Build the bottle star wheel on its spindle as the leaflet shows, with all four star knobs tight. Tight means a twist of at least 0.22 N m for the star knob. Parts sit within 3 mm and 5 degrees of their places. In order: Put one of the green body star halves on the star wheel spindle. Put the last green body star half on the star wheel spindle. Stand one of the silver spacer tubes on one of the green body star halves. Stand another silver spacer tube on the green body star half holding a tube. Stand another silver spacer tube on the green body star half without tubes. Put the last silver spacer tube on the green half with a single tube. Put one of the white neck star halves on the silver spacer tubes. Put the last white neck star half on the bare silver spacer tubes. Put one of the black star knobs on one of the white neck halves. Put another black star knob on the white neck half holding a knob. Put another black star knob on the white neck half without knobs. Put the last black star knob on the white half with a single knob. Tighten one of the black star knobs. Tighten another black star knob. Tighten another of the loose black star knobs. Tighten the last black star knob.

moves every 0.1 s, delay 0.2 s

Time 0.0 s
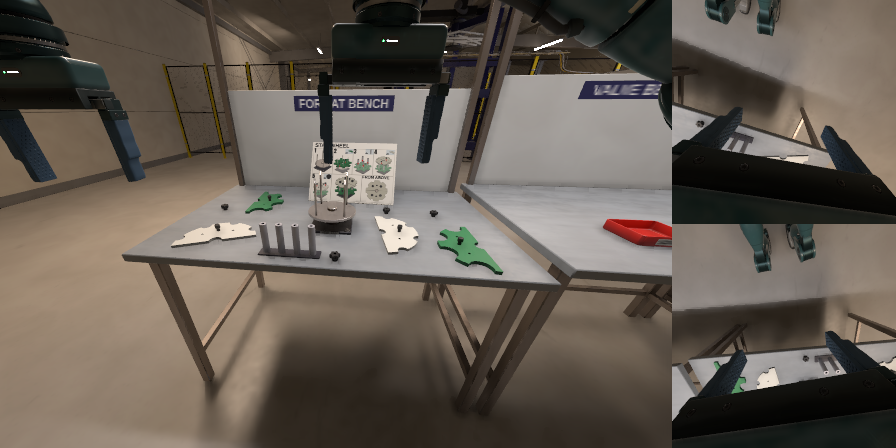C527 R507511323500600500400500497110e566491291 L413518324500600501400500498110e392484255 E499527

hold
R500498500 L500498500
R500493500e500494500 L500494500e500494500
R500487500e500486500 L500487500e500486500
R500481500e501480500 L500481500e500480500
R500476500e499478500 L500475500e501478500
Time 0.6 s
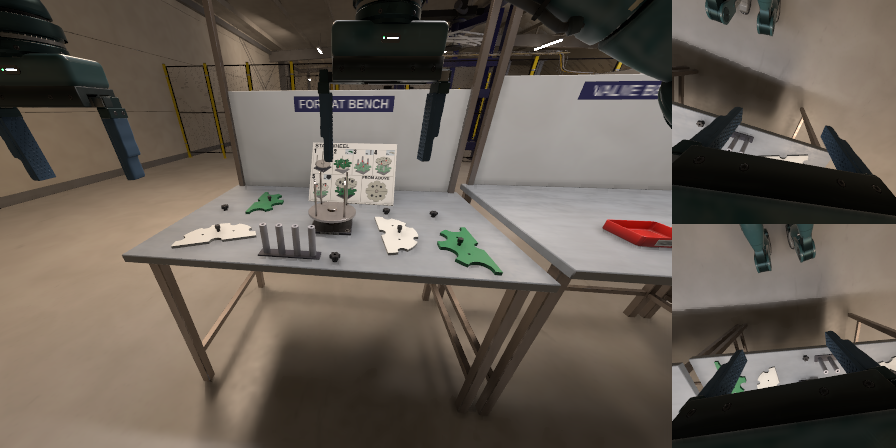C527 R507511323500600500400500497110e565492291 L413517324500600501400500498110e392485255 E499527

R500472500e497476499 L500472500e502477501
R500475500e498477499 L500475500e501478500
R500478500e500478500 L500478500e500478500
R500479500e501479500 L500480500e500478500
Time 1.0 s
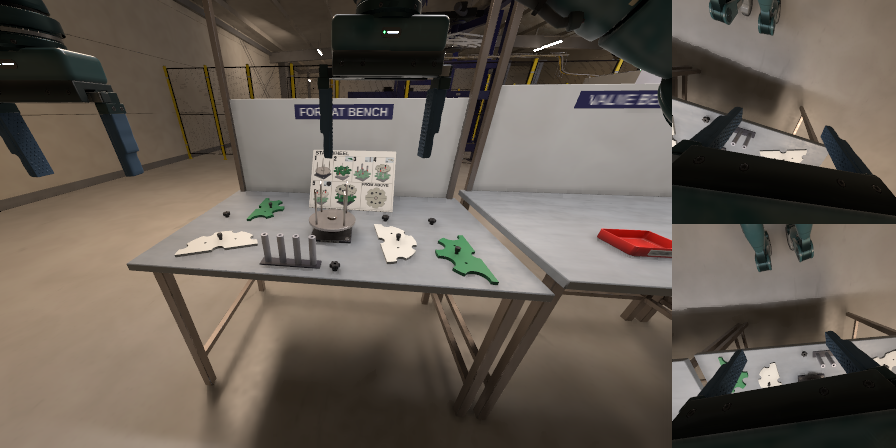C527 R507509323500600500400500497110e565492291 L413516324500600501400500498110e392485255 E499527

R500479500e500478500 L500479500e500478500
R500479500e500479500 L500479500e500479500
R500478500e500479500 L500478500e500479500
R500479500e500479500 L500479500e500479500
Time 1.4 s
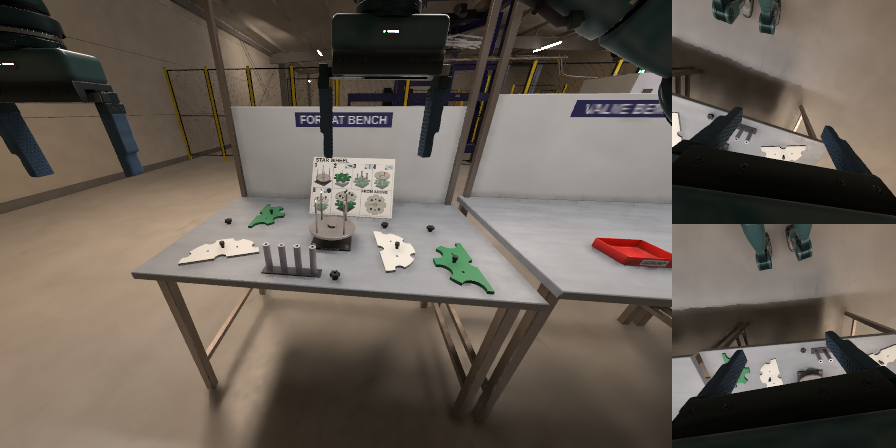C527 R507510323500600500400500497110e565492291 L413516324500600501400500498110e392485255 E499527

R500480500e500479500 L500480500e500479500
R500480500e501479500 L500480500e500479500
R500479500e500479500 L500479500e500479500
R500479500e500479500 L500479500e500479500
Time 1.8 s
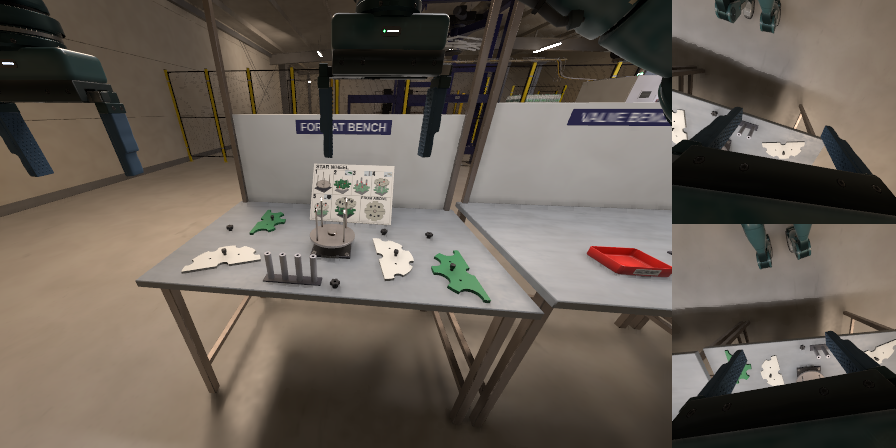C527 R507509323500600500400500497110e565492291 L413516324500600501400500498110e392485255 E499527

R500482500e501480501 L500482500e499480500
R500486500e504481502 L500486500e497481499
R500493500e503489501 L500493500e497488499
hold
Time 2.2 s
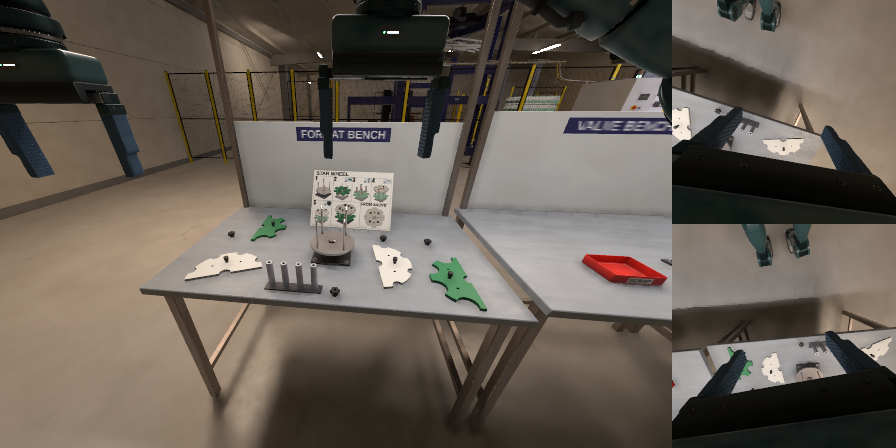C527 R507510323500600500400500497110e565492291 L413517324500600501400500498110e392485255 E499527

hold
hold
hold
hold
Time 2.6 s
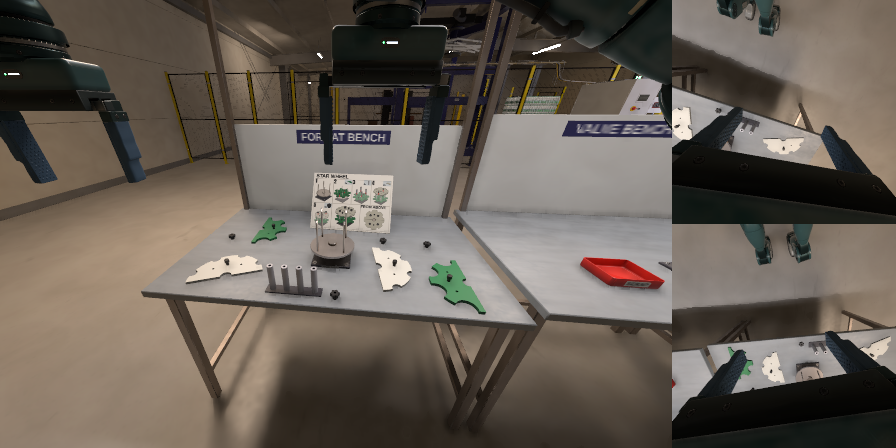C527 R507512323500600500400500497110e566491291 L413518324500600501400500498110e392484255 E499527

B502501500
B508502499
B516504498
B525506496
B532508495
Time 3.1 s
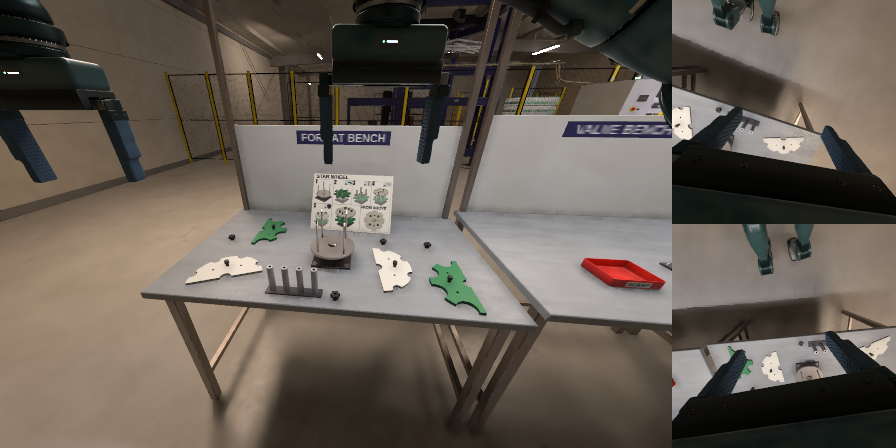C527 R507511323500600501400500497110e566491291 L413518324500600501400500498110e392485255 E499527

B539510494
B546512493
B553514492
B558515492
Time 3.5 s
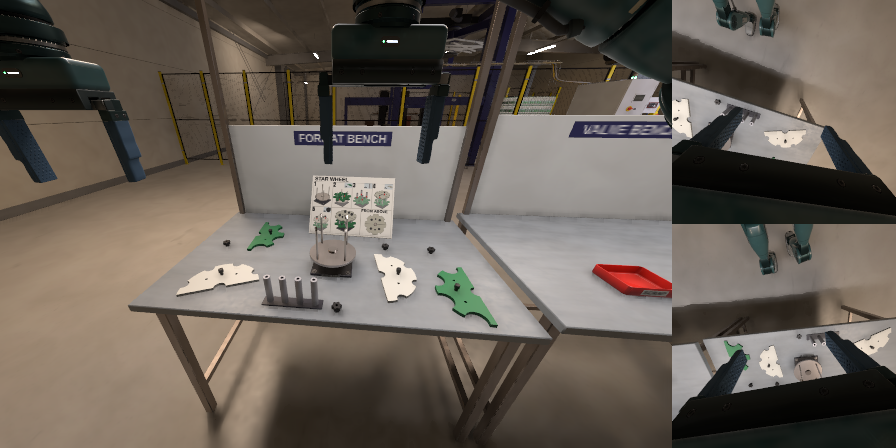C527 R507511323500600501400500497110e566491289 L413518324500600501400500498110e392484253 E499527

B562516492
B566517491
B569518490
B571518489
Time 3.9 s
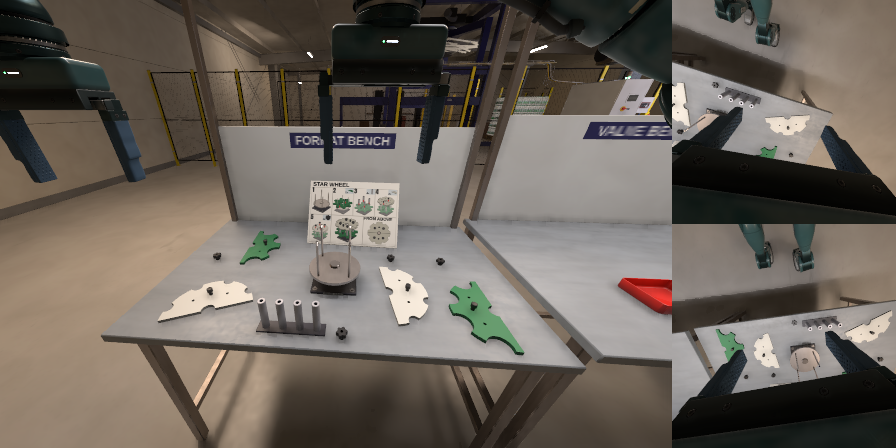C527 R507511323500600501400500497110e566491288 L413518324500600501400500498110e392484252 E499527

B572518489
B571518489
B570518490
B568517490
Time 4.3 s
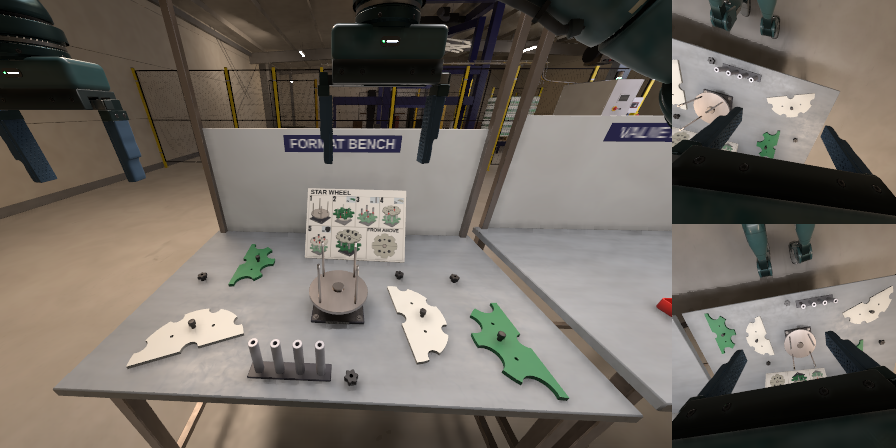C527 R507511323500600500400500497110e567491288 L413518324500600501400500498110e393484251 E499527

B567517491
B563516491
B557515492
B551513492
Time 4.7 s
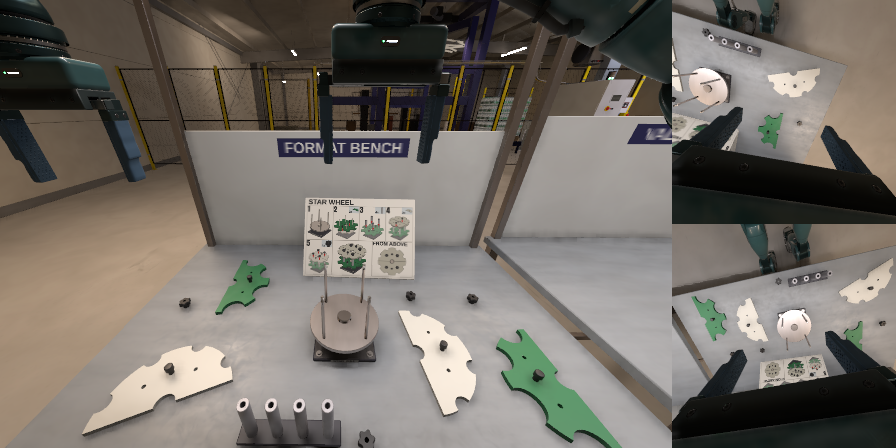C527 R507511323500600500400500497110e566491288 L413518324500600501400500498110e393484251 E499527

B546512493
B540510494
B532508496
B525507497
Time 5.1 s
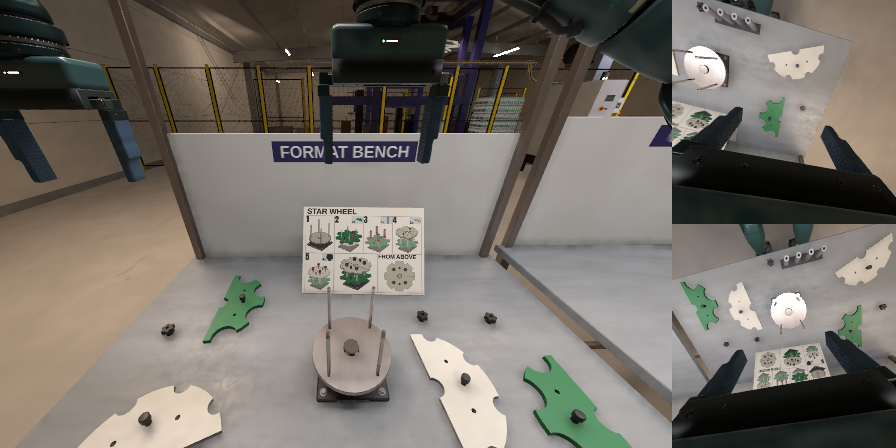C527 R507511323500600500400500497110e566491289 L413518324500600501400500498110e392484253 E499527

B516505498
B507502498
hold
hold
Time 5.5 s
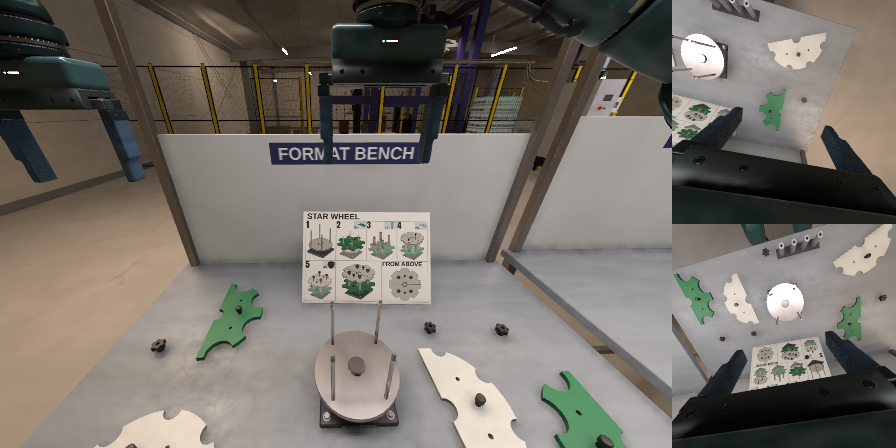C527 R507511323500600500400500497110e566491290 L413518324500600501400500498110e392484254 E499527

hold
hold
hold
hold
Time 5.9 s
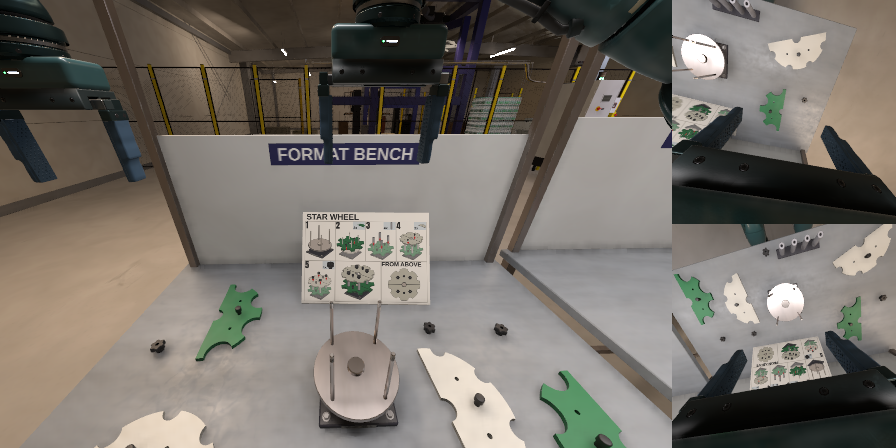C527 R507511323500600500400500497110e566491291 L413518324500600501400500498110e392484255 E499527

hold
E501512
E502535
E504560
E505571
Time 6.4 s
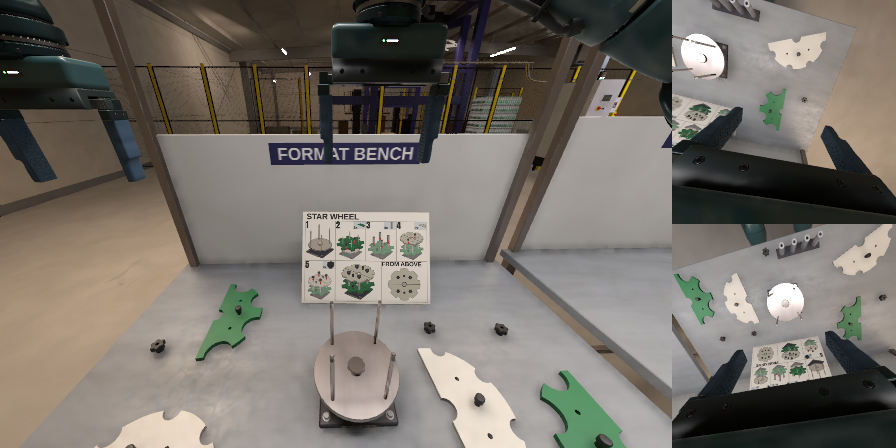C528 R507511323500600500400500497110e566491291 L413518324500600501400500498110e392484255 E499527

E504559
hold
hold
hold
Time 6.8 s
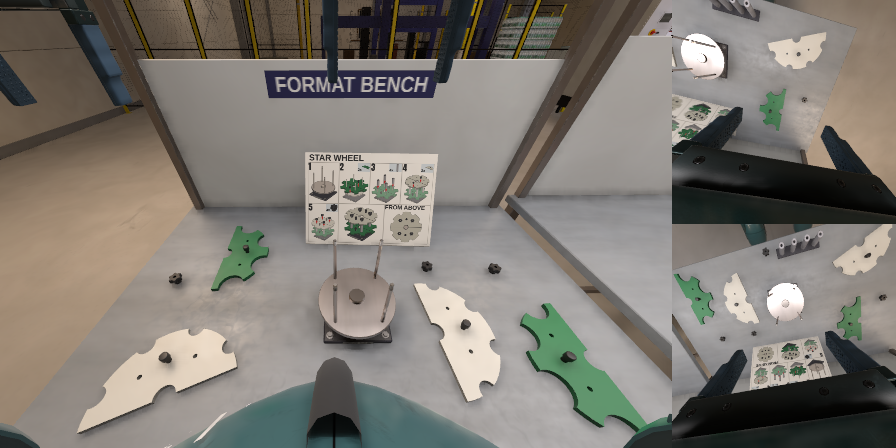C542 R508506326500600500400500498110e567486293 L414512328500600501400500499110e392479259 E500542

hold
hold
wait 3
L498500500501500500500
L495501501502499500500
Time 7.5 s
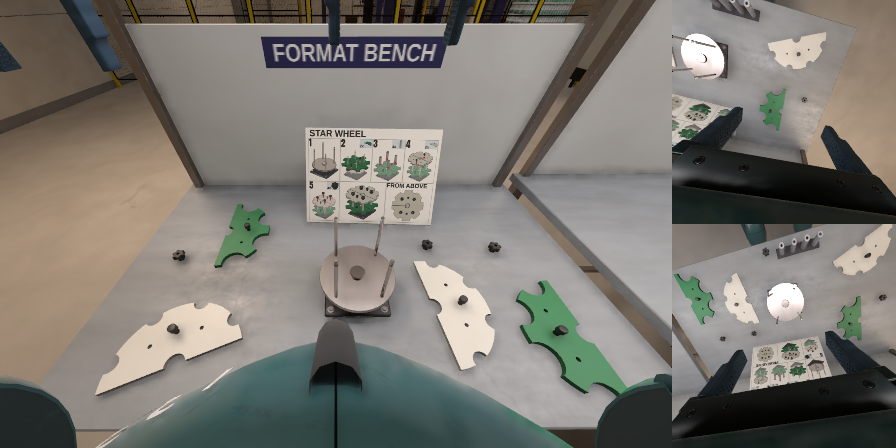C545 R508505326500600500400500499110e567485293 L415511329500600501400500500110e392478260 E500545

L492502502503499500500
L488503503504499501500e496500493
L485503504505499501500e496500490
L482504503506498500500e494501488
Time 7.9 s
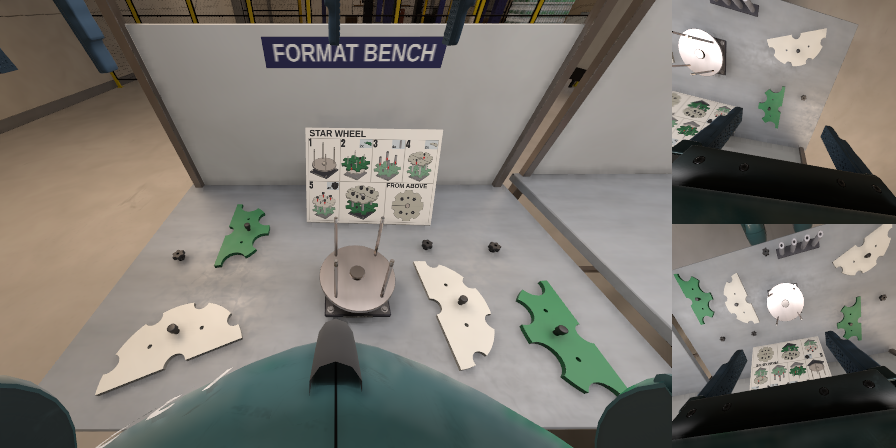C545 R508505326500600500400500499110e567485293 L412512330500600504400500499110e391479259 E500545

L479505504507498500500e491503486
L475506505509498501500e489503484
L472507505510498501500e488505482
L470509504510498501500e488507481
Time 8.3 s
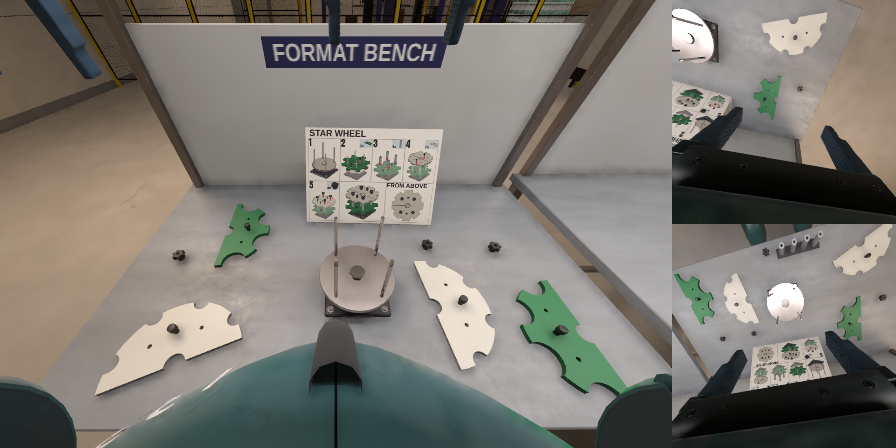C545 R508505326500600500400500499110e567485293 L404514332499599513400499496110e388479255 E500545

L469511504510499501500e487508480
L468513504511500502500e486510479
L467515504512500502500e485512478
L468517504512501501500e484515478
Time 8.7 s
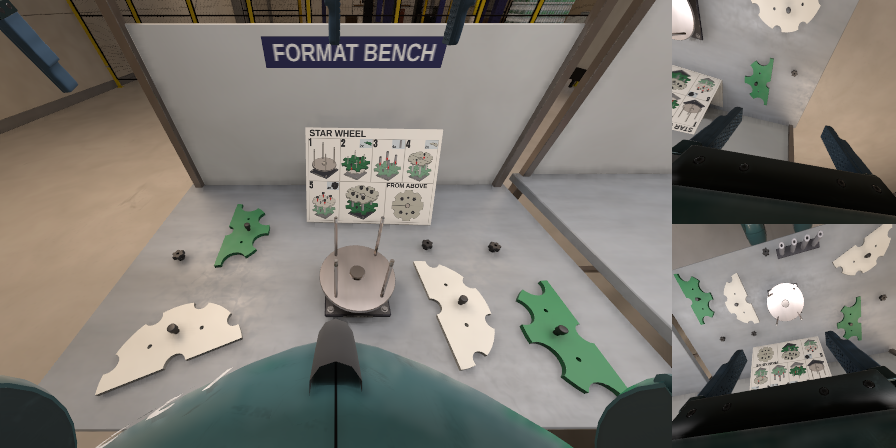C545 R508505326500600500400500499110e567485293 L392518333497596527400498494110e383482247 E500545

L469520504513502501500e484517478
L472523505513503502500e484520478
L477525506514504502500e484523480
L483527507514506501500e484525481
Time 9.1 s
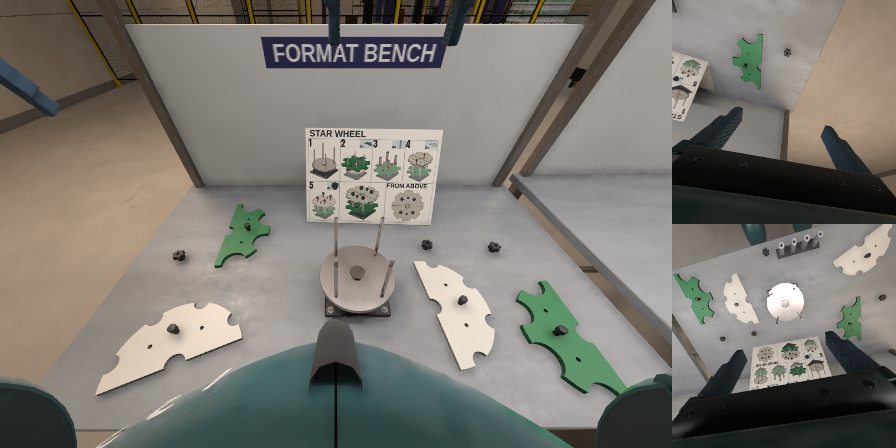C545 R508505326500600500400500499110e567485293 L378525335496589544400497496110e377488238 E500545

L490529508515508501500e485527483
L497529511516509501500e485529486
L505528515517511501500e486531489
L512524519519512502500e487532493
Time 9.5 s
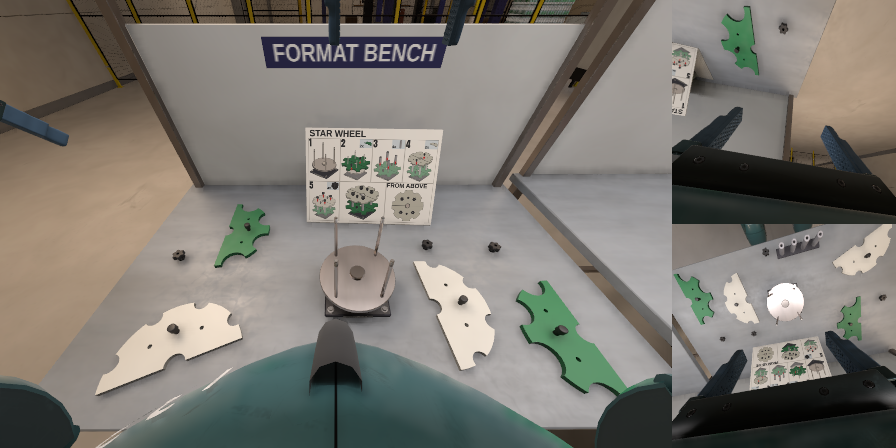C545 R508505326500600500400500499110e567485293 L372537338500578563400496505110e370498230 E500545

L517517523523513504500e488533497
L518505526526513505500e490530500
L516494527529512507500e492526503
L512485525530510509500e494522505
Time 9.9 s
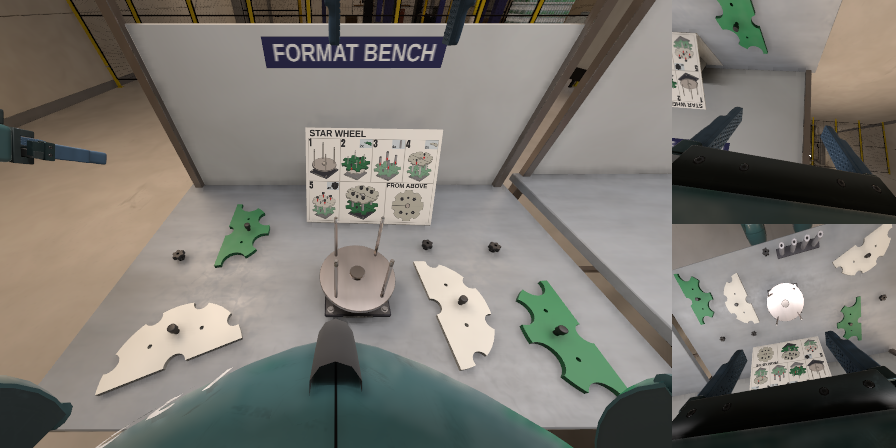C545 R508505326500600500400500499110e567485293 L377545346510556582403488520110e365512227 E500545

L510478521531509510500e496517507
L509474515531509511500e497516506
L511471509532510512500e497515507
L513470504533510513500
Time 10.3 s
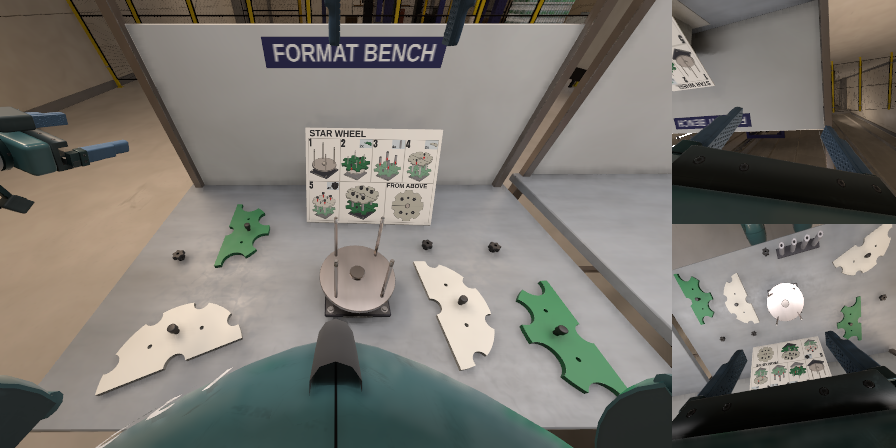C545 R508505326500600500400500499110e567485293 L383539356518519596410465524110e362521229 E500545

L518473497532511513500
L524477490532513513500
L532483483532517514500e497519513
L541491479530521514500e499523517
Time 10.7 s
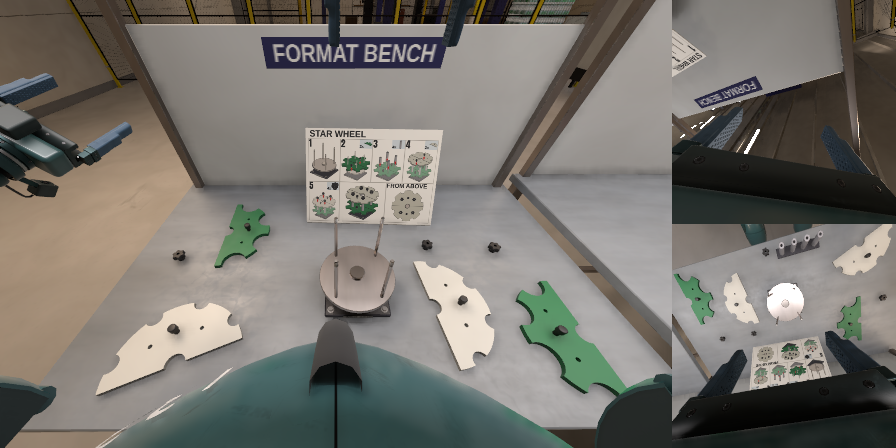C545 R508505326500600500400500499110e567485293 L389527356534479592422439515110e361527232 E500545

L549499478526524514500
L552509481520525515500
Re500499500 L554515486515525516500e503518531
L554519491510523518500e505512535
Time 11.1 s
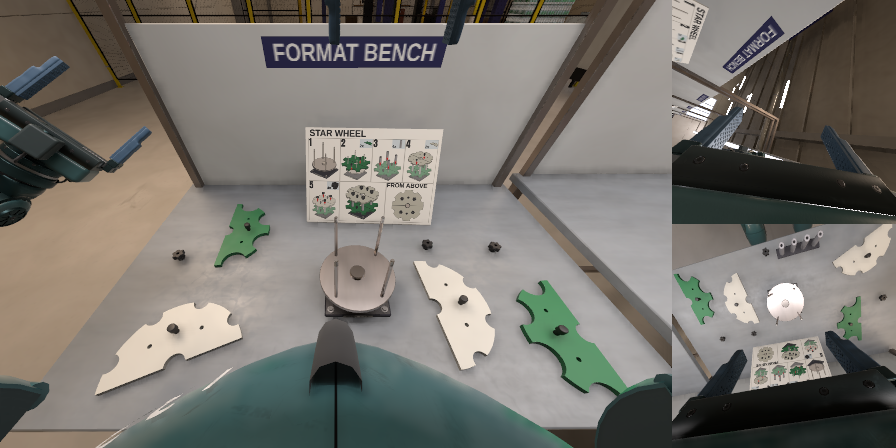C545 R508505326500600500400500499110e567485293 L407524348565457563440420507110e360535239 E500545

L556521493509523522500e507506539
L553525495506522524500e508501537
L544526497504519524500e509495534
L538527497504517526500e511491535
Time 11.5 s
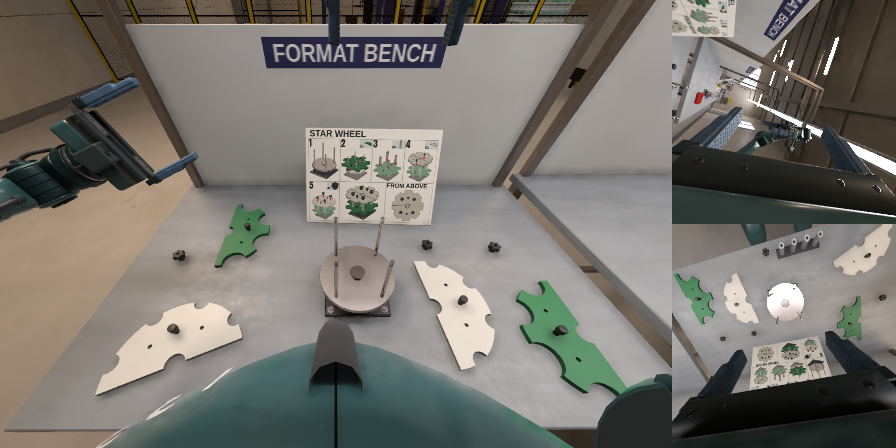C545 R508505326500600500400500499110e567485293 L429533344591472532467406510110e362541252 E500545

L532528499504516528500e512487533
Re501499499 L525528501504514529500e513482530
L516527503504511529500e513480526
L508525506504509530500e514477524
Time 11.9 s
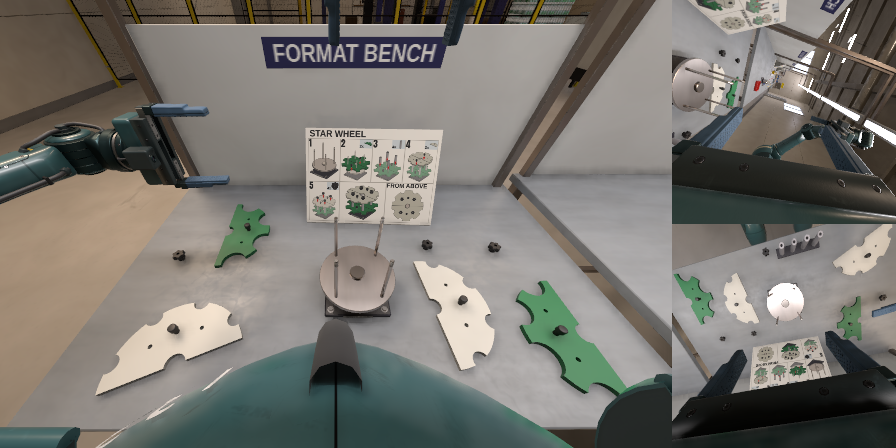C545 R508505326500600501400500499110e567485293 L444545344599508507507401508110e366538266 E500545

L501522508504506531500e514475521
L494519511504504531500e514473517
L487515513504502530500e514473514
L482510514504501530500e515471512
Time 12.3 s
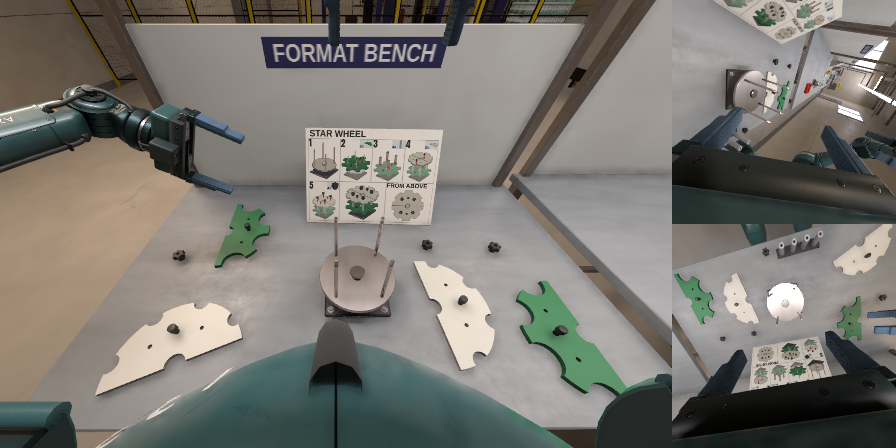C545 R508505326500600500400500499110e567484293 L446555346587549498549413500110e372529276 E500545

L478505514505500529500e514473509
L475501513505499527500e513474506
L473498512505499526500e513475505
L472494511504498524500e512477503
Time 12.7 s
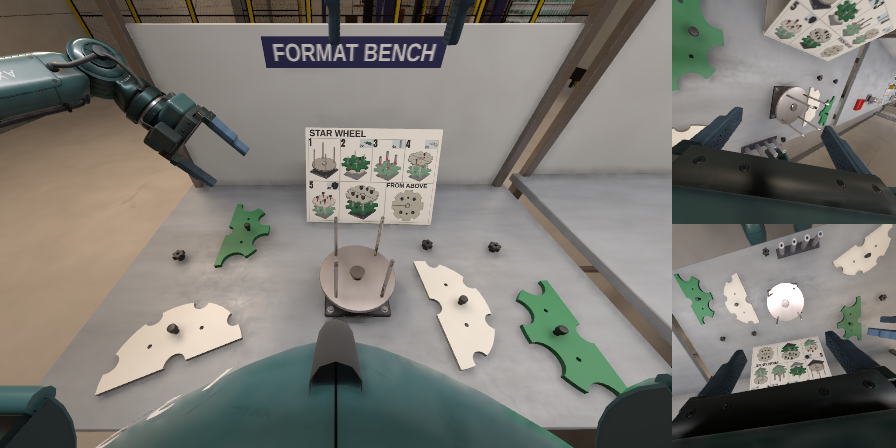C545 R508505326500600500400500499110e567484293 L438558352559581501581441495110e378517281 E500545

L472491510504497522500e511479502
L473490509504497520500e510480500
L475489507503497518500e510482499
L477488506503497516500
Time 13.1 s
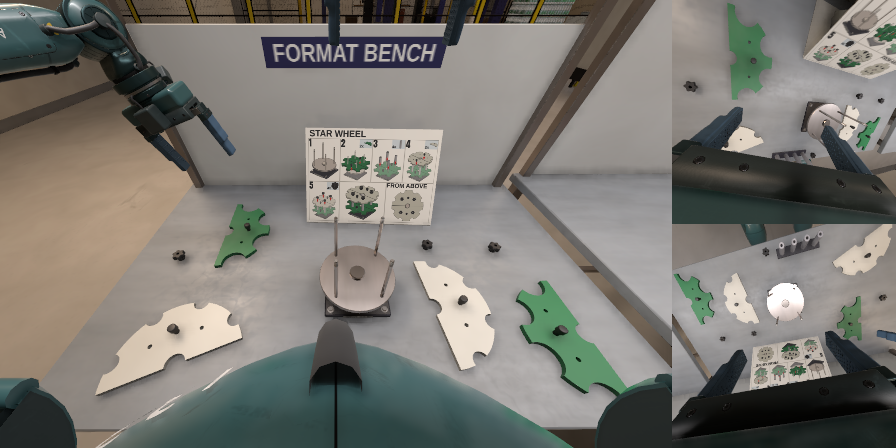C545 R508505326500600500400500499110e567484293 L426556356529595507596471495110e383508283 E500545

L480488505503497513500
L484489504503498511500
L487491502502498509500
L491493501501498506500
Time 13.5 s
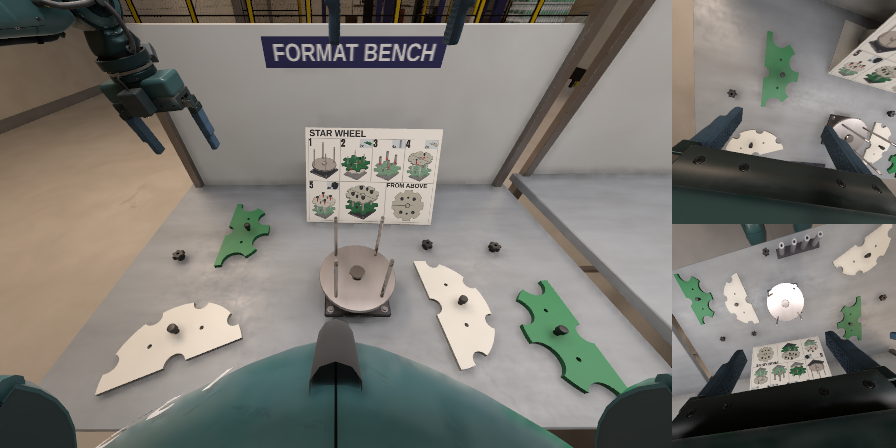C545 R508505326500600500400500499110e567484293 L417551359508599513600492499110e386501282 E500545

L495496501
L498499501500500501500
hold
hold
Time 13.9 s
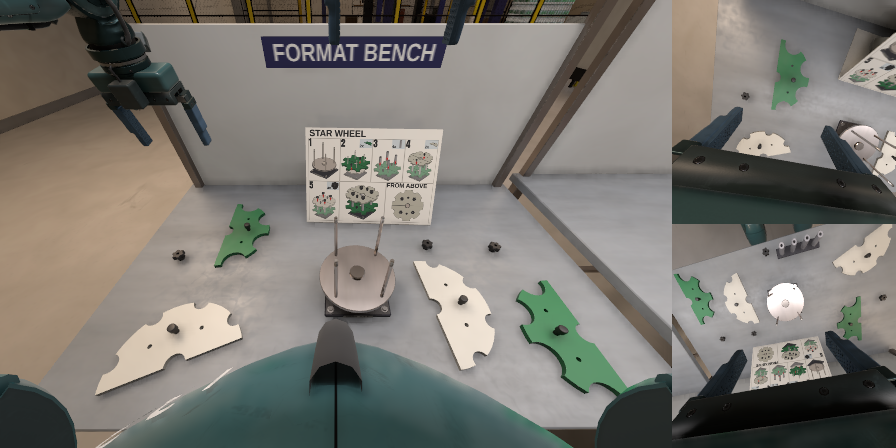C545 R508505326500600500400500499110e567484293 L414548359500599514600499501110e387499282 E500545

hold
R509508500500506500460e512500497
R519518501500514500460e524498491
R532529502501523500460e536497483
R541537502501530500460e543503482
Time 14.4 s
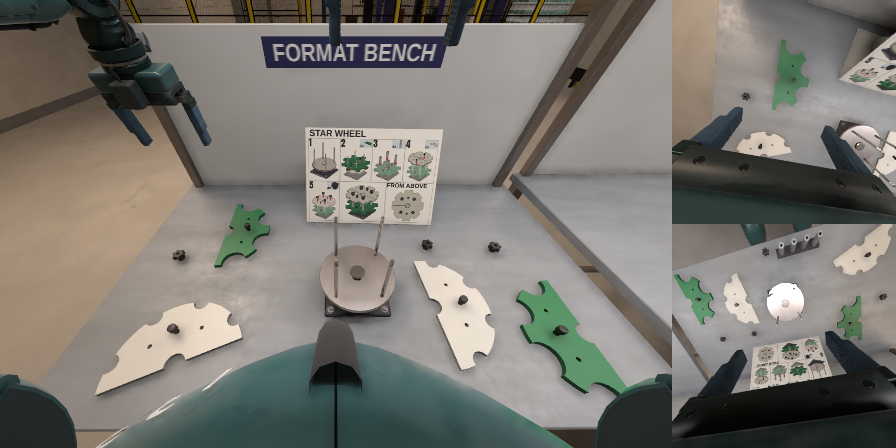C545 R509506326500600500400500501108e569484293 L414548359500599514600500500110e387499282 E500545

R547542502500534500460e546511484
R550545502500536500460e546516485
R550545502501536499468e542518484
R549545501501536499500e538519483
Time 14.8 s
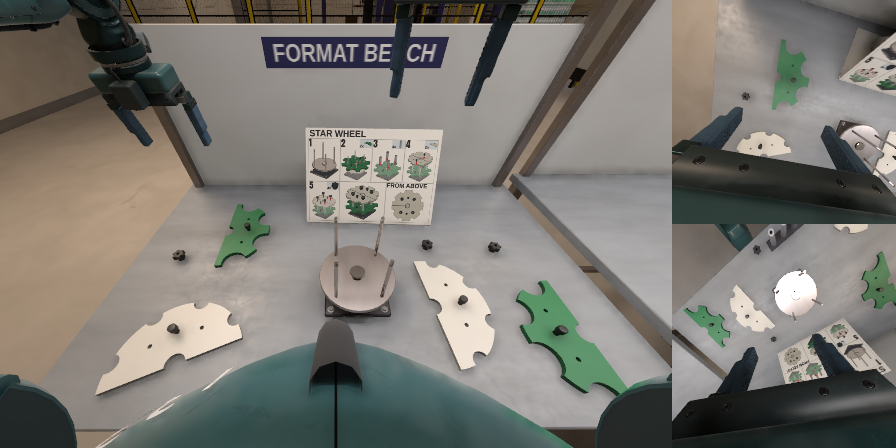C545 R525521327500600501409500541072e585486286 L414548359500599514600500500110e387499282 E500545

R550545500500536499500
R549545499500536499500
R549546496500537499500
R549546493500537499500
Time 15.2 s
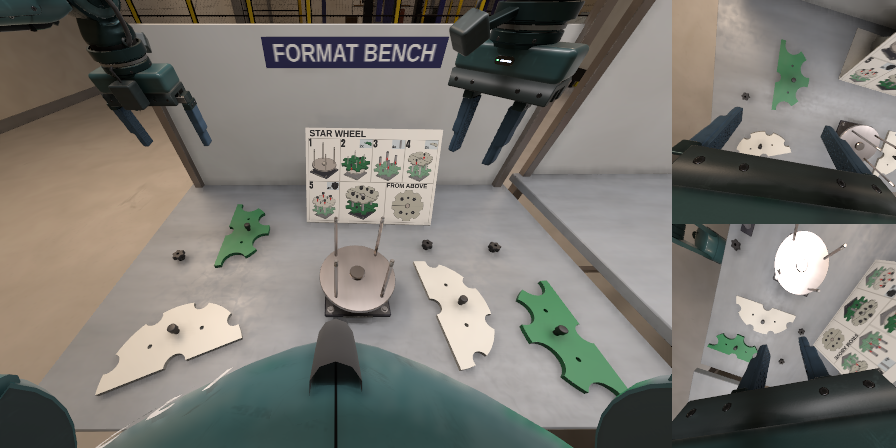C545 R546539328502600502441500581040e602494279 L414548359500599514600500500110e387499282 E500545

R548545489500537498500
R547546485500537498500e529536474
R545545481500536498500e528541471
R545544479500536499500e525542467
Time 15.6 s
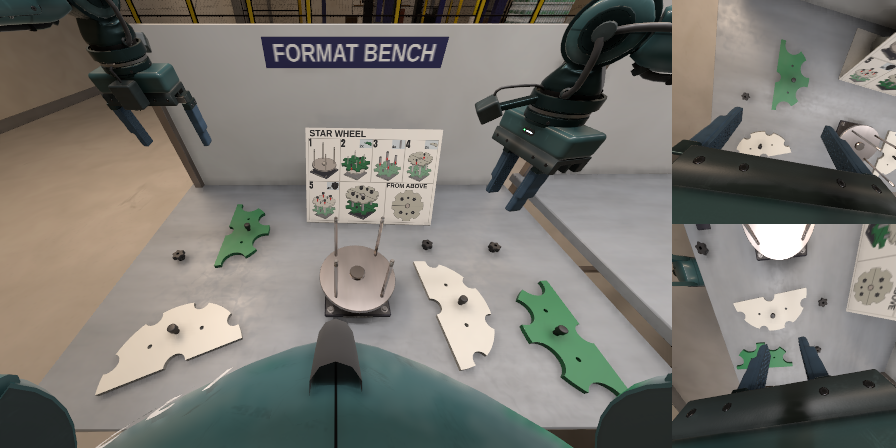C545 R566559326503600500491500600040e616506270 L414548359500599514600500500110e387499282 E500545

R544544476499537499500e521545465
R543544473499536499500
R543544472499536498500
R543544472500536498500
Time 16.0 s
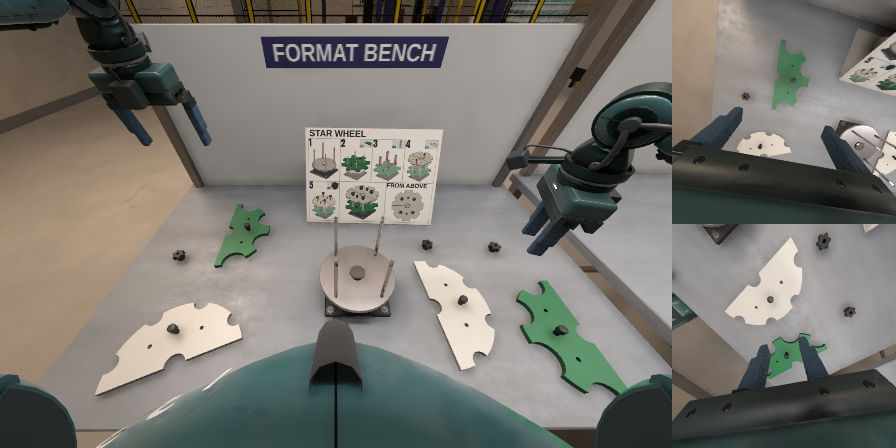C545 R585577318504600498542500591040e626524257 L414548359500599514600500500110e387499282 E500545

R543544472499536499500
R543543473499536499500
R538540475499532499500
R533538478499528499500e498508477
